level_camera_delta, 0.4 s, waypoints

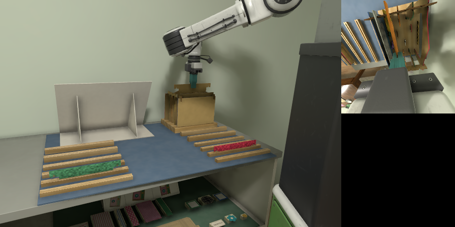R 124 191 1281, 1 100 0, -42 0 91, 1. Base. Camera 427, 1 26 97, 100 -3 0

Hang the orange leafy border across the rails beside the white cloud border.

R500526500500500500499 B500500500
